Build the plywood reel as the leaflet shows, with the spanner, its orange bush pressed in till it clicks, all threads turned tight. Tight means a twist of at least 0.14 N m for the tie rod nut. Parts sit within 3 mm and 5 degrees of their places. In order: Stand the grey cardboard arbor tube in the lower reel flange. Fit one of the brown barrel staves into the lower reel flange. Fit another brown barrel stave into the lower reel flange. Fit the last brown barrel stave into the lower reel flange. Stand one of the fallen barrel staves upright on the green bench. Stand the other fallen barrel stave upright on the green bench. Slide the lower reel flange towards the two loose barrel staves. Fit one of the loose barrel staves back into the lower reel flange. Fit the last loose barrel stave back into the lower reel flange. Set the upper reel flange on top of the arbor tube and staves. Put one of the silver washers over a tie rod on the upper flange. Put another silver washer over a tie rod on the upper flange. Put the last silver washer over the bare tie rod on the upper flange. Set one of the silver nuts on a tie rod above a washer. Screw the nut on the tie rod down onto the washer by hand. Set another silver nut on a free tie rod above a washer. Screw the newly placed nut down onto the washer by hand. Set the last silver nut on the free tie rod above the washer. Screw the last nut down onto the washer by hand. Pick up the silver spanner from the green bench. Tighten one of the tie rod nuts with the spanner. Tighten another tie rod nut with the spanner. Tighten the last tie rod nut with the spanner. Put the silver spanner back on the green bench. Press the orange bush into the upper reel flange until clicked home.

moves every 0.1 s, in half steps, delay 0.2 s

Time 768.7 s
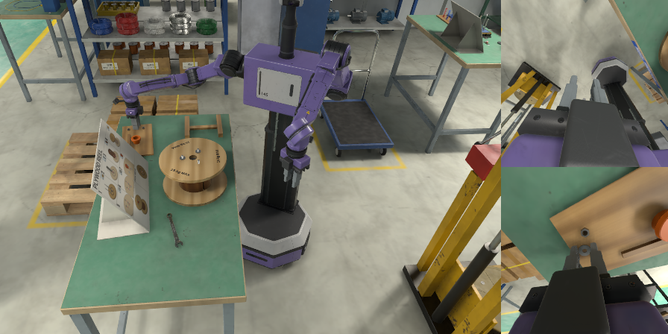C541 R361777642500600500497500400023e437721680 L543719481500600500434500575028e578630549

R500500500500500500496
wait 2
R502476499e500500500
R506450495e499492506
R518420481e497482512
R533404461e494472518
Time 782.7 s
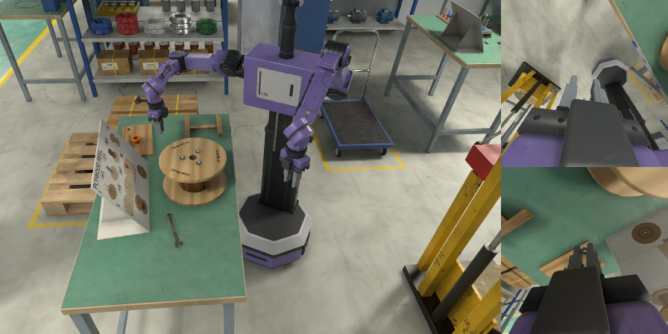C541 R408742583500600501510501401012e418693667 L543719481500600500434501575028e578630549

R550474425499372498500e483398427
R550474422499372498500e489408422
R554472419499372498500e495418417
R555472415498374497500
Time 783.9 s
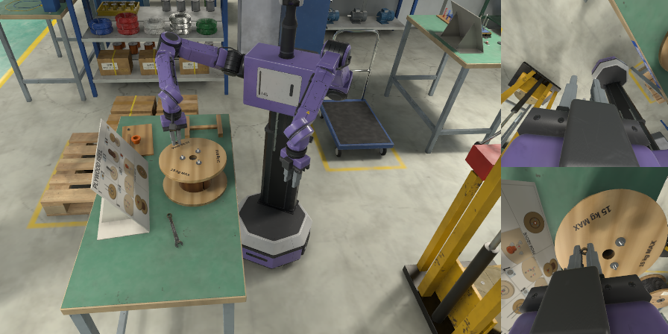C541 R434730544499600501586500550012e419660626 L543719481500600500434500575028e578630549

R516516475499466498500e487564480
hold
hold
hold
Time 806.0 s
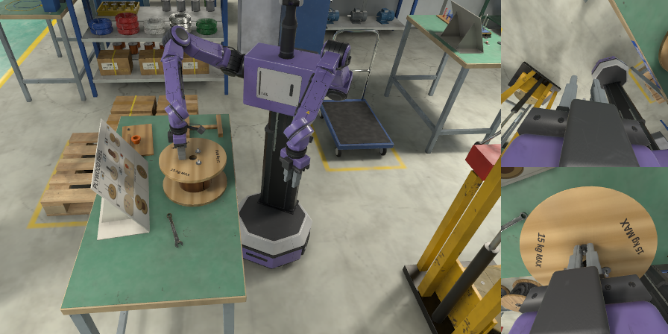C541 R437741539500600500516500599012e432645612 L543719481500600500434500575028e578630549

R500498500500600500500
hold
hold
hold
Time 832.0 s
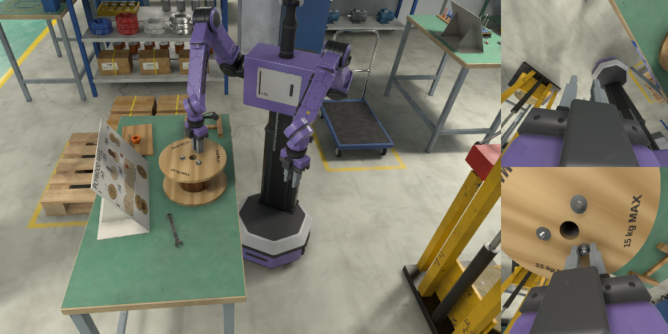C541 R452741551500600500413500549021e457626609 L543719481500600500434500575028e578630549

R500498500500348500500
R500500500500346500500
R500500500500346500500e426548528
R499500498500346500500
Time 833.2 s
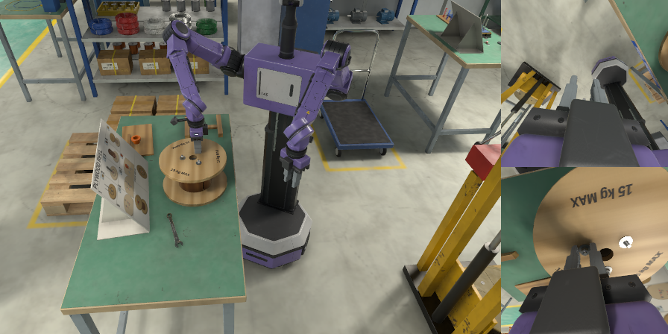C541 R452741551500600500541500409021e427647621 L543719481500600500434500575028e578630549

R498500501500346500500
R498500501500346500500e474548513
R500500500500346500500
R500500500499346498500
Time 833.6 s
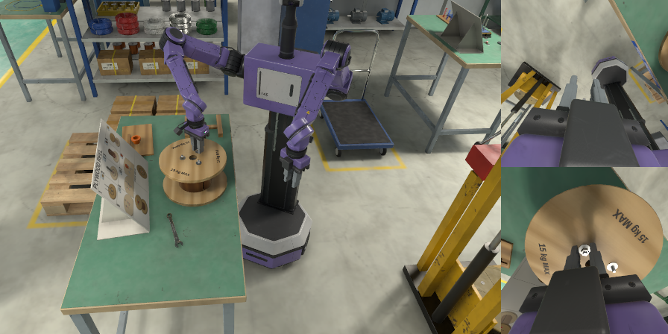C541 R452741551500600500592500460021e422655623 L543719481500600500434500575028e578630549

R500500500499354498500
R500500500500394500500
R502498499500438500500
hold
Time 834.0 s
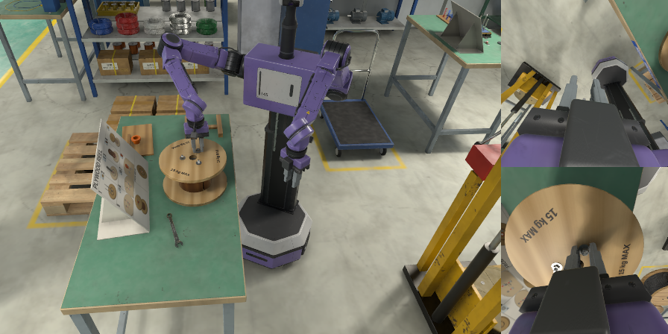C541 R452741551500600500592500539021e419661624 L543719481500600500434500575028e578631549

hold
R500500500
R500500500500500500479
hold
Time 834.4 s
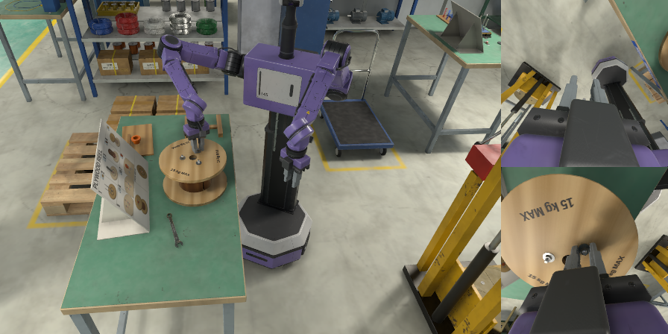C541 R452741551500600500583500555021e419661624 L543719481500600500434500575028e578631549

hold
hold
R500500500500508500500
R500500500500546500500e500498500
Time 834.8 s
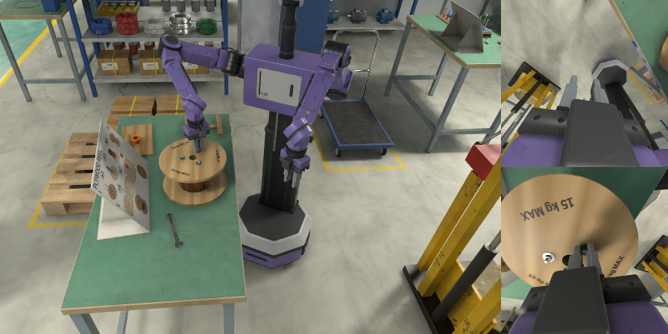C541 R452741551500600500583500555012e419661624 L543719481500600500434500575028e578631549

R500500500500592500500
R500500500500628500500
R500500500500646500500
R500500500500652500500
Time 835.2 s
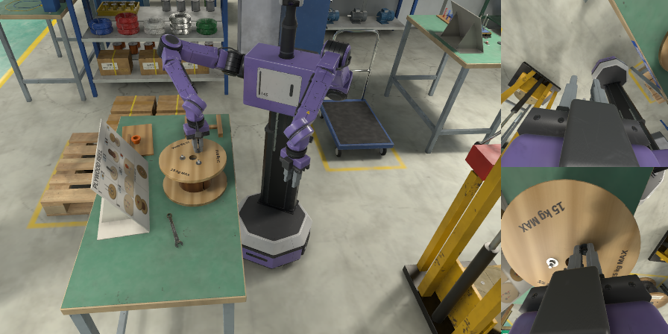C541 R452741551500600500598500521012e420659623 L543719481500600500434500575028e578630549

R500500500500654500500e521458494
R500500500500654500500
R500500500501654502500
R500500500501654502500e532452485
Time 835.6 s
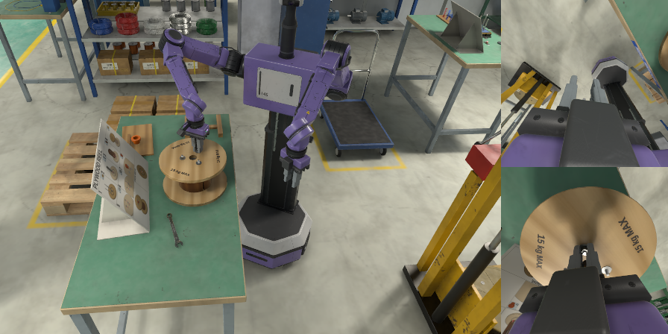C541 R452741551501600500582500442012e423653622 L543719481500600500434500575028e578630549

R500500500501654502500
R500500500500654500500
R500500500500654500500
R500500500500654500500e551446480
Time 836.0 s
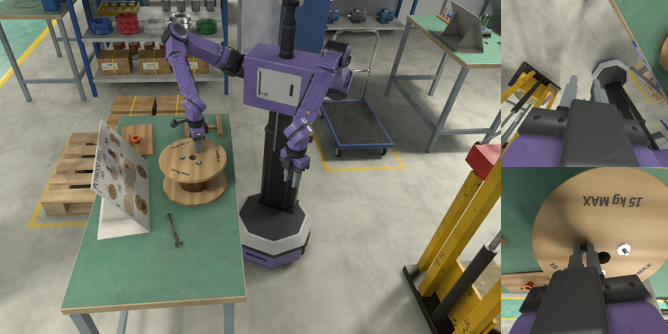C541 R452741551500600500502500400012e429645620 L543719481500600500434500575028e578630549

R500500500501654502500
R500498500501654502500
R500498500500654500500e566450473
R500498500500654500500
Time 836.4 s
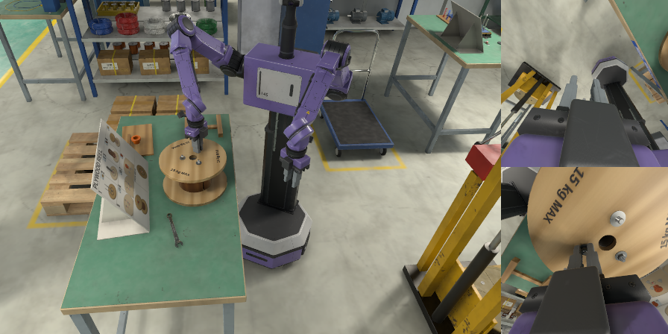C541 R452741551500600500434500425012e437636617 L543719481500600500434500575028e578630549

R500498500500654500500
R500498500500654500500
R500498500500654500500
R500498500500654500500e576472470
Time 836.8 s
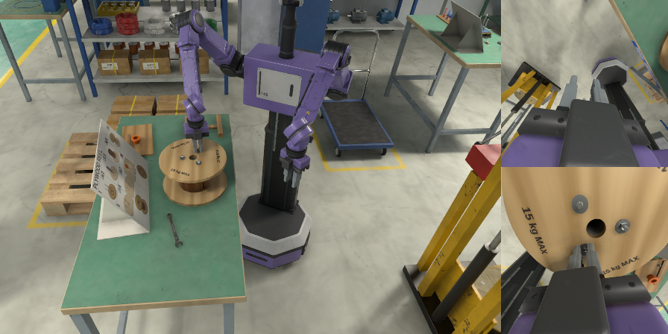C541 R452741551500600500400500498012e449629612 L543719481500600500434500575028e578630549

R500498500501654502500
R500498500501654502500
R500498500500654500500
R500498500500654500500
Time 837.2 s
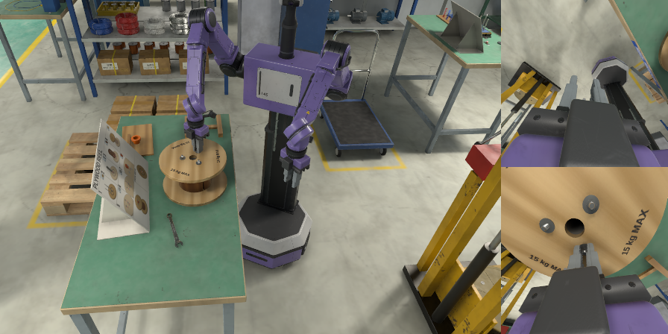C541 R452741551500600500432500573012e461625608 L543719481500600500434500575028e578630549

R500498500500654500500
R500498500501652502500e571500474
R500498500501652502500
R500498500501652502500
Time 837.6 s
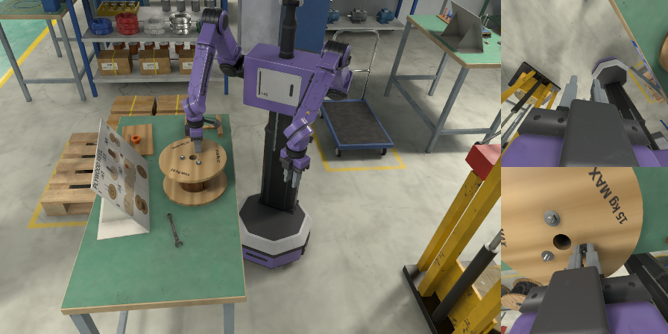C541 R452741551501600500520500598012e473624603 L543719481500600500434500575028e578630549

R500498500501646502500
R500498500500608503500
hold
R500498500498526501500
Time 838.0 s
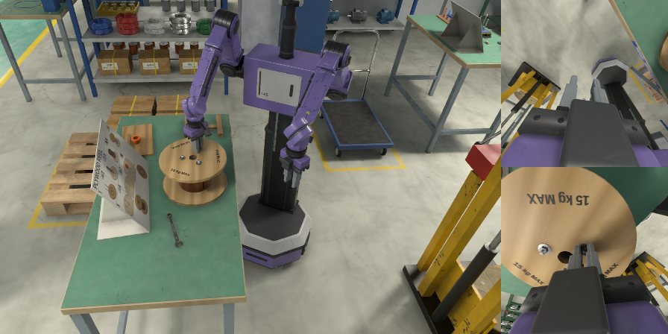C541 R452741551501600500577499564012e483625599 L543719481500600500434500575028e578631549

hold
hold
R500498500500500500500
hold
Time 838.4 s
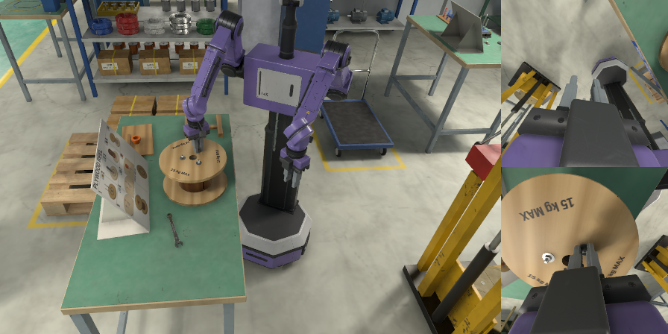C541 R452741551500600500583500555012e485625599 L543719481500600500434500575028e578630549

hold
R500498500500500500510
R500498500500500500509
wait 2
R500500500500492500500
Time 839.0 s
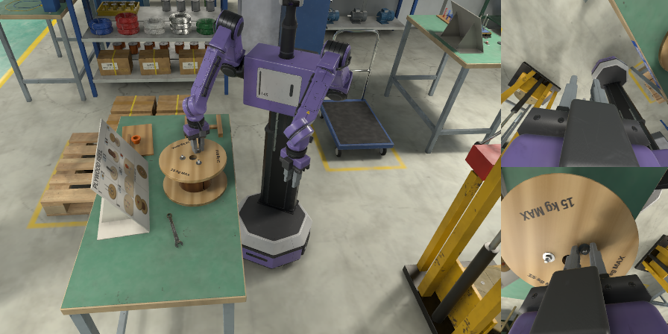C541 R452741551500600500583500555021e485625599 L543719481500600500434500575028e578630549

R500500500500454500500
R500500500500408500500
R500500500500372500500
R498500501500354500500
R498500501500348500500
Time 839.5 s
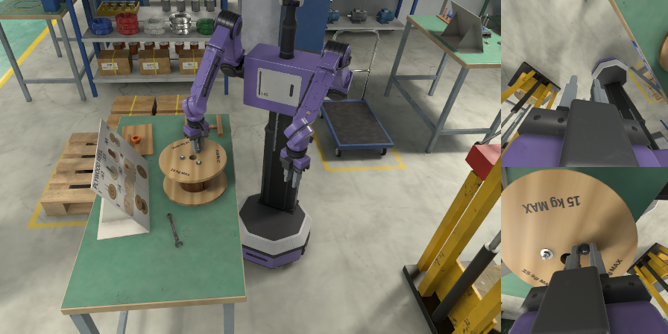C541 R452741551500600500565500576021e480624601 L543719481500600500434500575028e578631549

R500500500500346500500e424498530
R500498500500346500500
R500498500500346500500
R500500500500348500500
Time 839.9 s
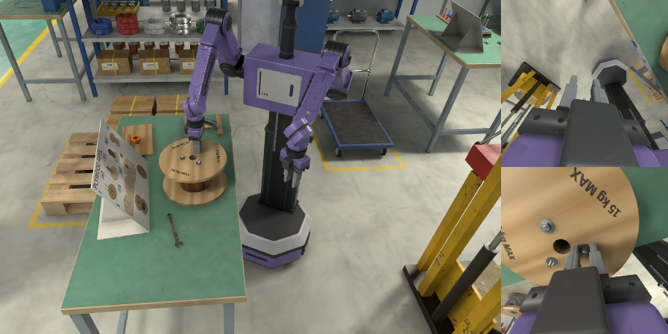C541 R452741551500600500489500599021e469624605 L543719481500600500434500575028e578630549

R500500500500348500500
R500500500500346500500e420522530
R500500500500346500500
R500500500500346500500
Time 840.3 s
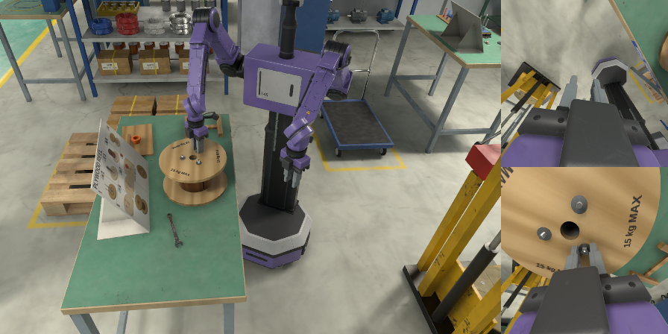C541 R452741551500600500413500549021e457626609 L543719481500600500434500575028e578630549

R500500500500348500500
R500500500500348500500e422544531
R500500500500348500500
R499500498500346500500
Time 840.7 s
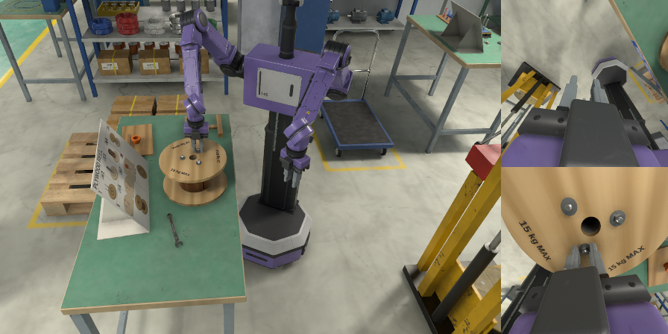C541 R453741551500600500405500468021e445631614 L543719481500600500434500575028e578630549

R497500500498346501500
R500500500500346500500e437556527
R500498500500346500500
R500500500500346500500
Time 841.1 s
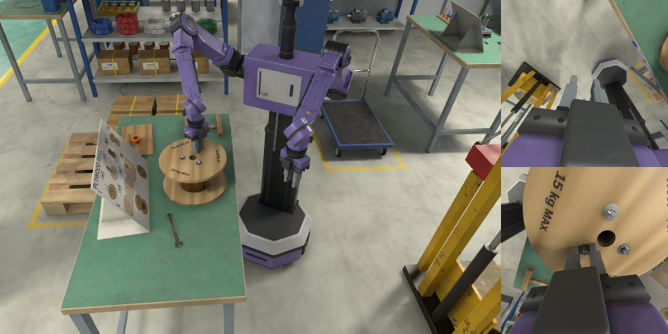C541 R452741551500600500451500413021e434639618 L543719481500600500434500575028e578631549

R499500498500348500500
R500500500500348500500
R500500500500346500500e462554517
R500500500499346498500
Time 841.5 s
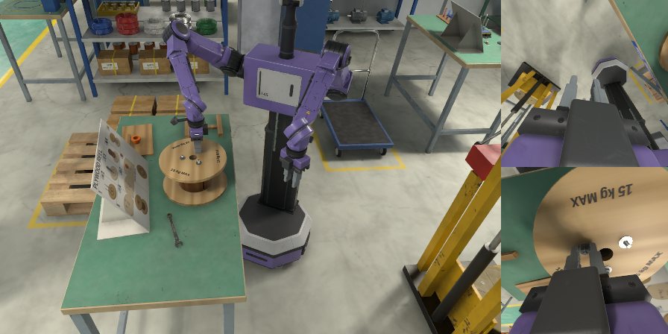C541 R452741551500600501541501409021e427648621 L543719481500600500434500575028e578631549

R498500501499346498500
R498500501499346498500
R498500501500346500500
R500500500500346500500e481542508
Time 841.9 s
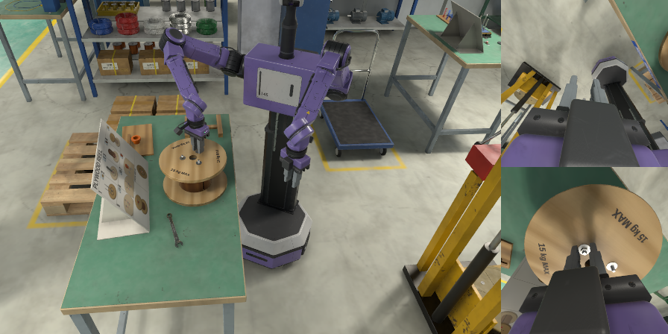C541 R452741551500600500592500460021e422655623 L543719481500600500434500575028e578630549

R500500500500354500500
R500500500500392500500
R500502500
hold
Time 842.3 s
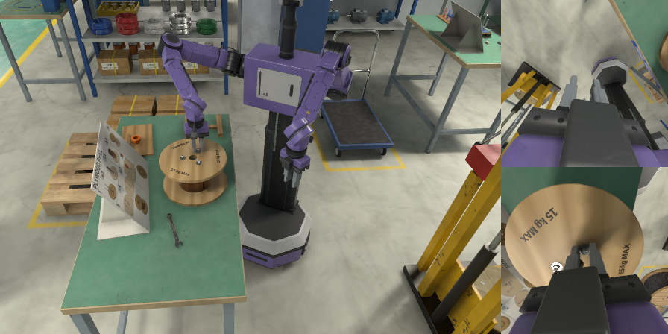C541 R452741551500600500592500539021e419661624 L543719481500600500434500575028e578630549

R501502502500492500500
hold
R500500500500500500479
hold
